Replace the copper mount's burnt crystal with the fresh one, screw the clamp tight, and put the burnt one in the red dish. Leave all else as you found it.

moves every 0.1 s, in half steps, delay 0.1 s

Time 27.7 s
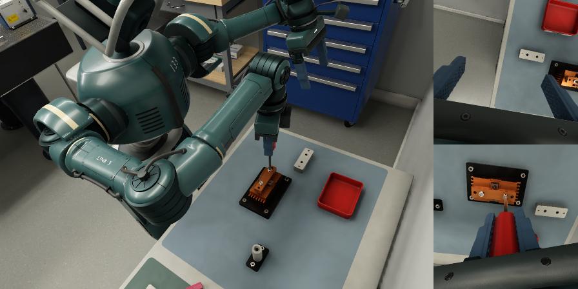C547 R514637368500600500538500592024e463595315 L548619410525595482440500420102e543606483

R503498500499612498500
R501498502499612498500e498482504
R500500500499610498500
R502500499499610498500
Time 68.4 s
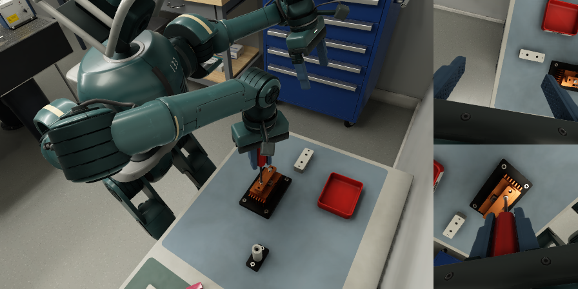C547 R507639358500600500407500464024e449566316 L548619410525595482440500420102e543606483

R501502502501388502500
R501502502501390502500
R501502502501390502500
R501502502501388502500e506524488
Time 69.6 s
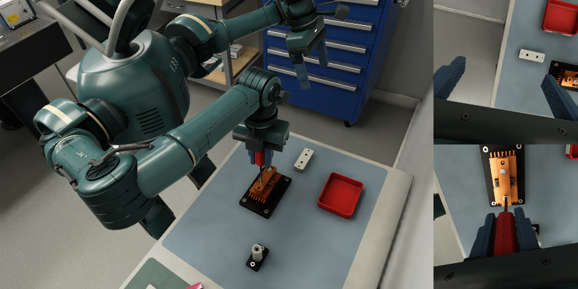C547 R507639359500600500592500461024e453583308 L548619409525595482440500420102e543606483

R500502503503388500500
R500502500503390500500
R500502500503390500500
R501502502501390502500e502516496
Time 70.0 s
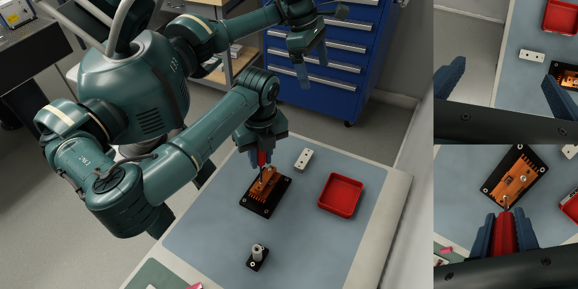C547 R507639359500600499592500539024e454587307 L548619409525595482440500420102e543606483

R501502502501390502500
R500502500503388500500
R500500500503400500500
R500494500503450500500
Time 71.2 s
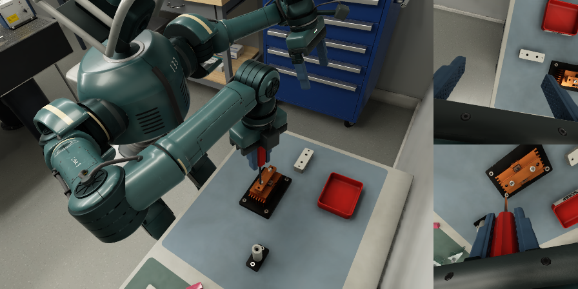C547 R506631352500600500589500545024e450585305 L548619410525595482440500420102e543606483

R493500455499604498500 L499500498
R493500455499604498500 L490506487e502492496
R493500455500604500500 L478516474e504486492
R492500453499606498500 L463526458e507476477
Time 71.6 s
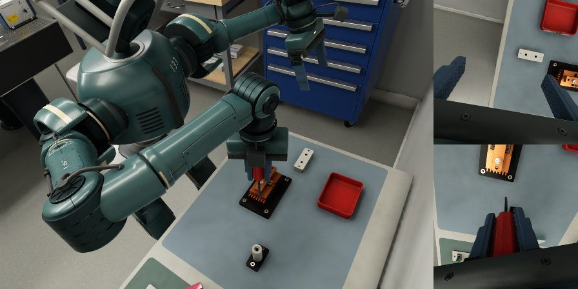C547 R504631342500600500596500471024e444582301 L547620408525595482440500420102e544606483

R492500453499604498500 L452534444e512472463
R493500455499604498500 L445540434e516478442
R493500455499606498500 L439544431e520492427
R493500455499606498500 L438544429
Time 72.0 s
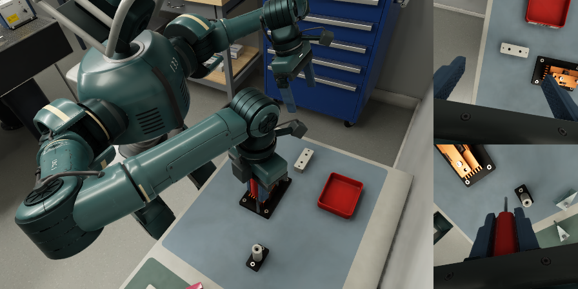C547 R503632333500600500550500413024e437580298 L537628396525595482440501420102e546601475

R493498455499604498500e472484493 L437542427
R493500455499604498500e474484495 L438544429
R493502458499604498500e476488495 L438544429
R494518462500598500500e482496493 L441544429498500501500
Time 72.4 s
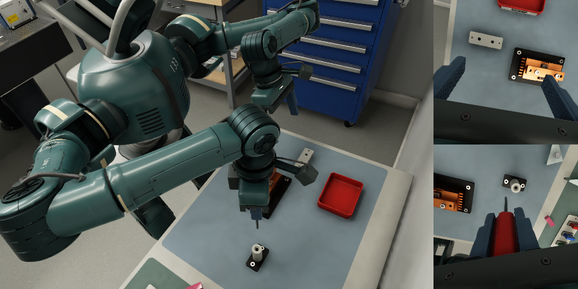C547 R501632323500600500475500403024e432577297 L523637381525595482440501420102e549601455

R495530471500590500500e488500494 L441544429
R497538482500566500500 L446544436
R498536494499540498500 L454544447
R500522500499518498500 L471540469
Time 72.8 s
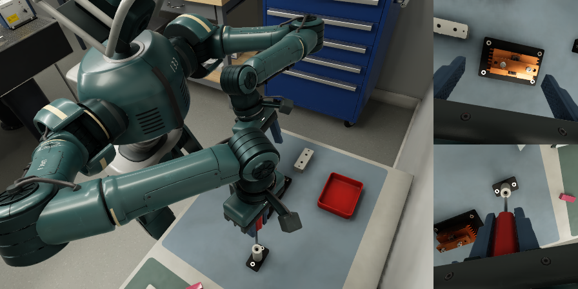C547 R500638318500600500427500431024e429577296 L511646367525595482440500420102e547604435

R500508503500506500500 L489534489
L500520500
hold
hold
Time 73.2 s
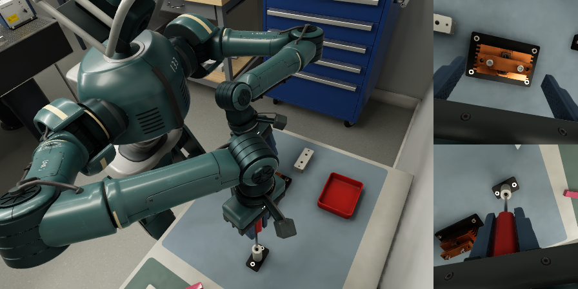C547 R500640318500600500424500435024e429578295 L509652365525595481440500420102e546607430

hold
R501512502 L502514499501500502500
R501526502 L503528498501498502500
R500540500 L506540495
R498548501 L506542495502498499500
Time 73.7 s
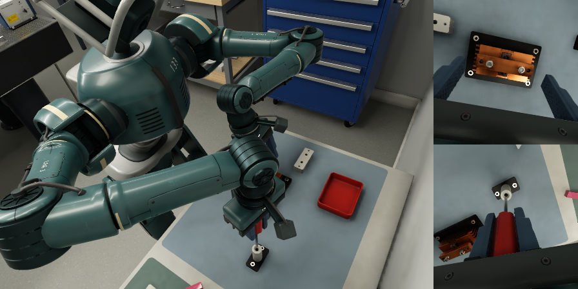C547 R500642318500600500424500435024e430579295 L509655364524595482440500420102e546609430

R498552501 L506538498
R500548500 L503526498500500500460
R500538500 L502514499498500501460
R500524500 L500506500500500500460
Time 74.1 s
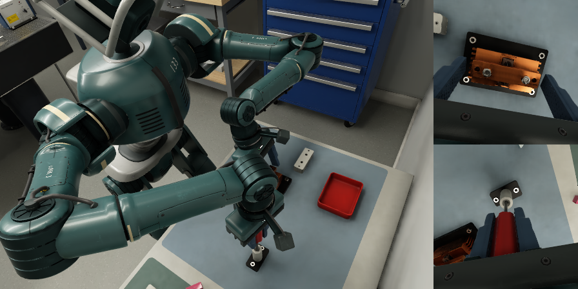C547 R500653318500600500424500435024e431584294 L510662363525595483441501419096e546613430

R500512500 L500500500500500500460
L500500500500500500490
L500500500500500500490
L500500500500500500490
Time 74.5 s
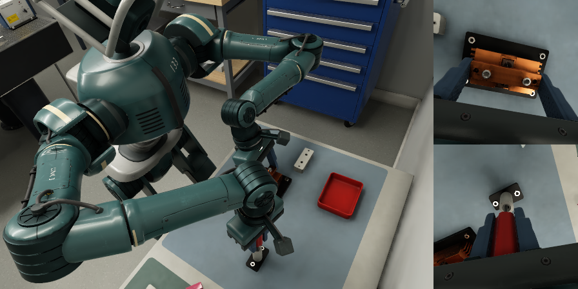C547 R500656318500600500424500435024e432585294 L510663363525595483441500419085e546613430

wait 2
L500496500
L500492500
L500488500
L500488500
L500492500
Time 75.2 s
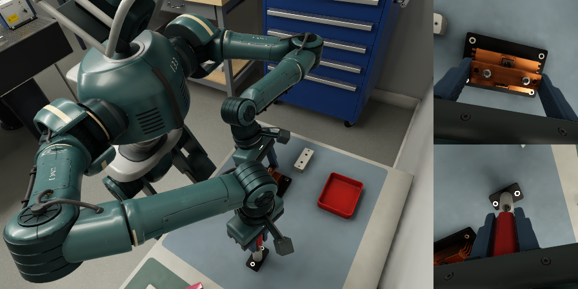C547 R500656318500600500424500435024e432585294 L510662363524595483441500419085e546613430

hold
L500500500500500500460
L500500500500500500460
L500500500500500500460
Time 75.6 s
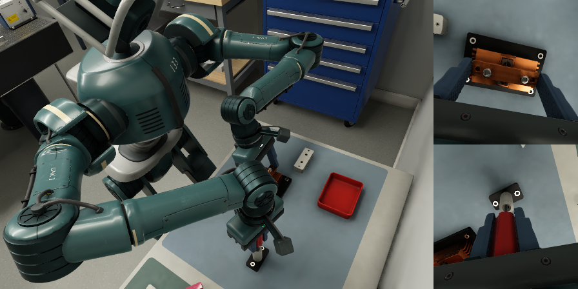C547 R500656318500600500424500435024e432585294 L510661363524595483441500419086e546612430

hold
hold
R500500500500500500521 L500482500
L504466505
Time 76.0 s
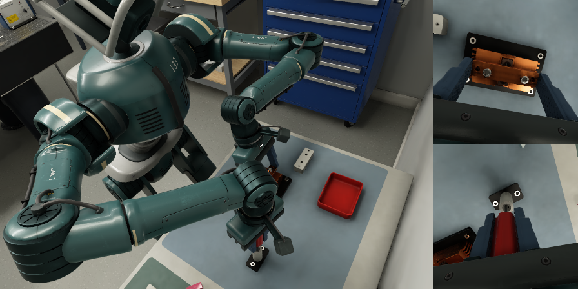C547 R500656318500600500424500435024e432585294 L510661363524595483441500419085e546612430

L520462523
R500496500 L541466544
R501482502 L561478564
R501462502 L573490575
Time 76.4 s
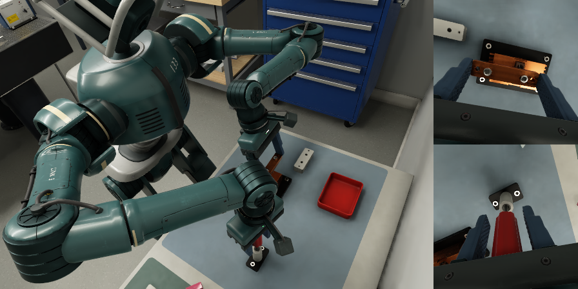C547 R500656318500600500424500435045e431585294 L516653369524595482441500419085e548609436

R500438500 L576498580
R500418500e490460513 L575498579500502500500e495498622
R501406502 L571496577e487496615
R501406512499498498484 L566496570499500498500e481498603
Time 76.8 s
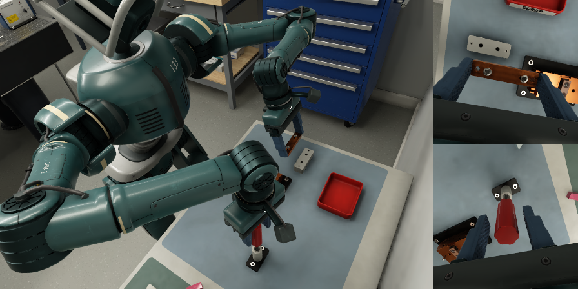C547 R500642318500600500424500435045e430580295 L532653386524595482440500420085e549609461

R506428541495496494500 L550498552
R512458571490492487500 L534498534
R516494591488488484500 L516498518
R516524593488486484500
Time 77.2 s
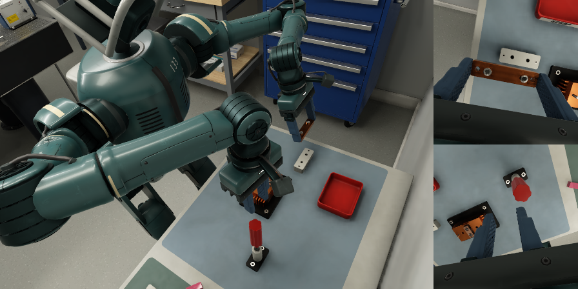C547 R502628329507600495427502432029e430572299 L542652396524595482440500420085e545609478

R516544591488486484500
R515552589487488483500
R515554589485488484500
R517552588486488485500
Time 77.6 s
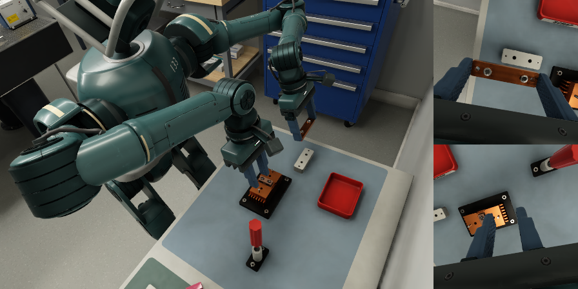C547 R506638348519597486434503425029e439569306 L542652396524595482440500420085e545609479

R515552582489488486500
R512552569490490487500
R506544541494494492500e538504539
R502536516e520506520
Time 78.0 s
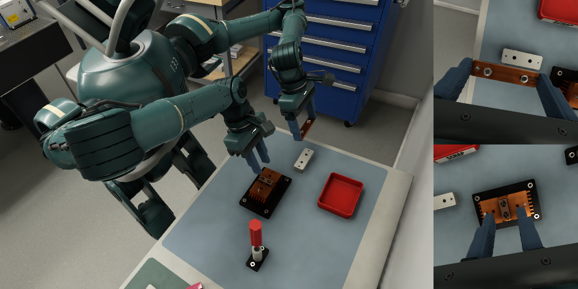C547 R509649364529594480440501420029e452568318 L542652396524595482440500420085e545609479

R500520503
R499508498
hold
hold
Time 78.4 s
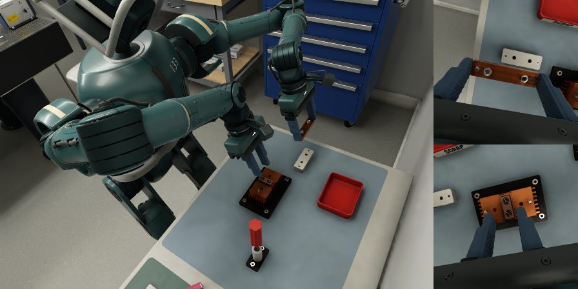C547 R509652365530593480440502420029e455569320 L542652396524595482440500420085e545609479

R503512498500498500500
R506526495
R510538493
R508540491
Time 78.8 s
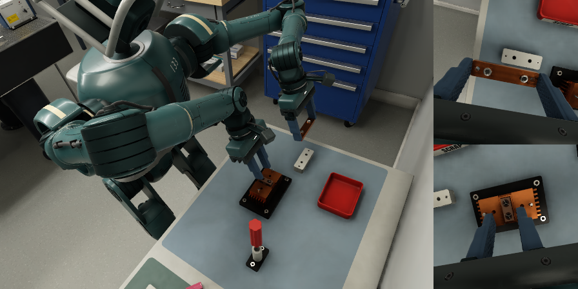C547 R509656364530593480441502419029e456571320 L542652396524595482440500420085e545609479

R506534495
R503526498
R502514499
hold
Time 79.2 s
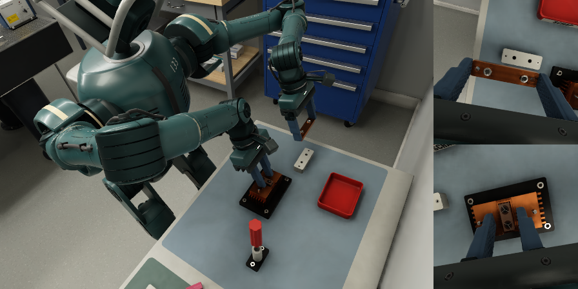C547 R511663363530593480441502420029e458575320 L542652396524595482440500420085e545609479

hold
R500500500500500500481
hold
hold
hold
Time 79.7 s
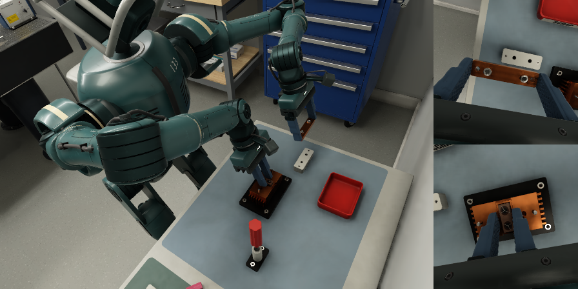C547 R511663363530593480441502420014e459575320 L542652396524595482440500420085e545609479

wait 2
R498498501
R498488501
R500474500
R500460500
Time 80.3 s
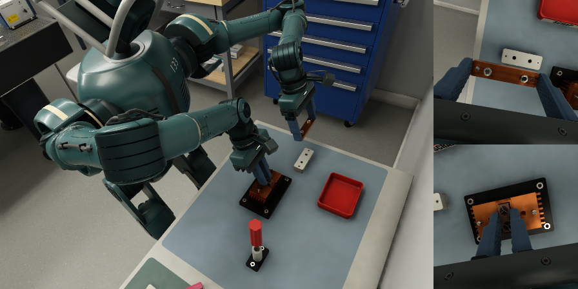C547 R511661363530593480441502420013e458575320 L542652396524595482440500420085e545609479

R500452500
R500460500
R500470500
R500486500
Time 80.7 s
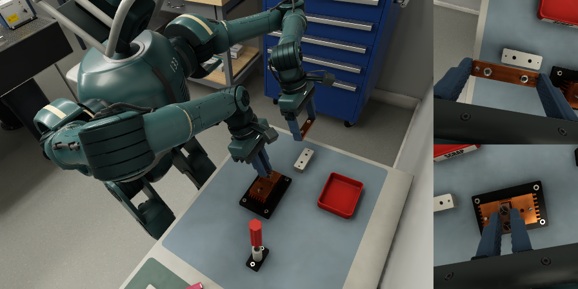C547 R511653363530593480441502420013e455571319 L542652396524595482440500420085e545609479

R500494500
hold
hold
R516504498498494501500
R536506495498486501500
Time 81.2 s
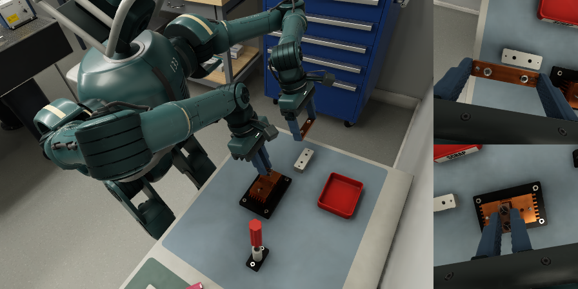C547 R511651363530593480441502419013e454570319 L542652396524595482440500420085e545609479

R558512491501478502500
R576514490501472502500e520530500
R587516489501466502500e526536505
R591516488500464500500
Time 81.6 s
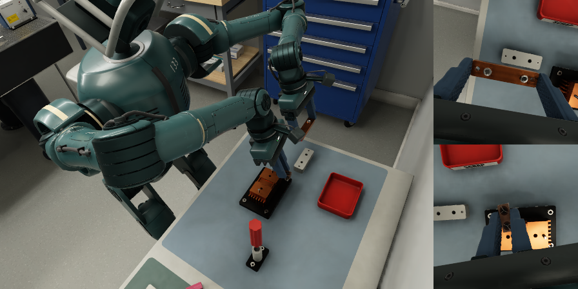C547 R524654361531594485456501410013e458575319 L542652396524595482440500420085e545609479

R595516486499464498500
R593514487499464498500
R590514489499466498500
R581514491500468497500
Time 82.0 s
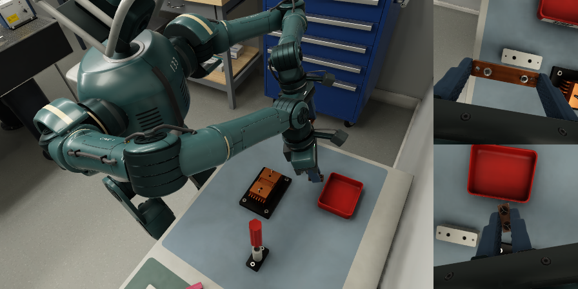C547 R544657358534594493480500402013e464585321 L542652396524595482440500420085e545609479

R562510493500476497500
R541506494499484498500
R520502497499492498500
hold
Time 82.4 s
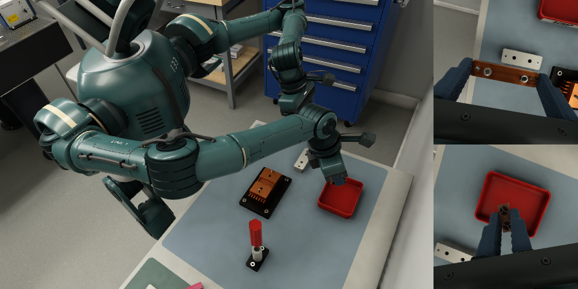C547 R555659356536593498496500400013e469593325 L542652396524595482440500420085e545609479

hold
hold
R500498500
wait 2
R498498501
hold
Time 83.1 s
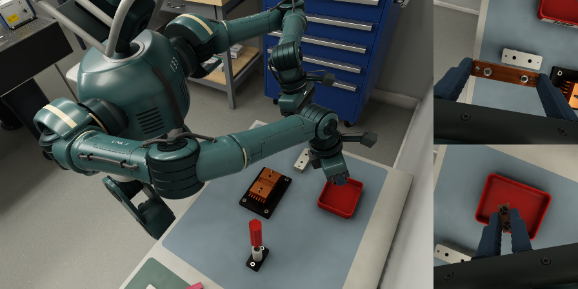C547 R556659356536593498496500400013e470594325 L542652396524595482440500420085e545609479

hold
hold
R498514494
R496528491
R493540490
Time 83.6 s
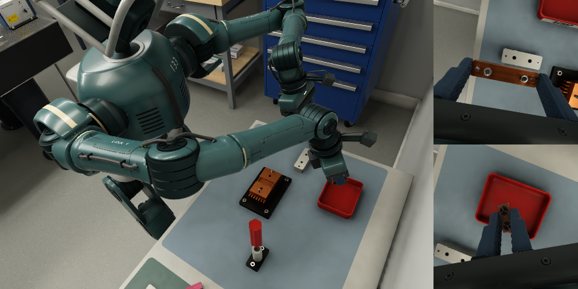C547 R555660356536593498496500400013e470594325 L542652396524595482440500420085e545609479

R494542492500502500500
R496538495
R499532498
R500526500
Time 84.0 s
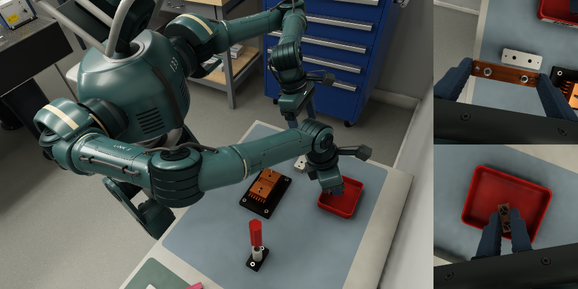C547 R554668354536593498495500400013e470598324 L542652396524595482440500420085e545609479

R500522500
R500512500
hold
hold
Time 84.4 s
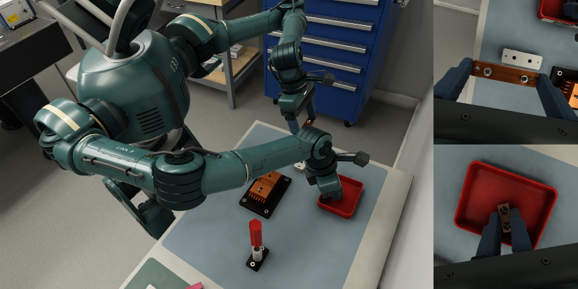C547 R554673354536593498495500400013e470600324 L542652396524595482440500420085e545609479

hold
hold
R500500500500500500515
hold
hold
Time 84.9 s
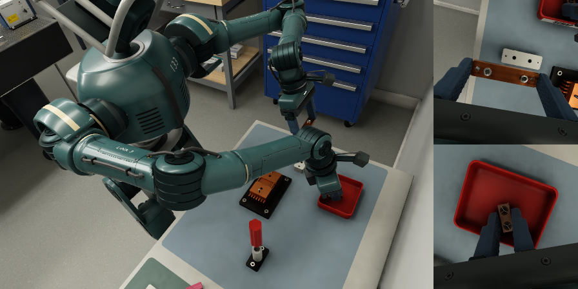C547 R554673354536593498495500400021e470600324 L542652396524595482440500420085e545609479

hold
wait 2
R500496500
R500480500
R499462498
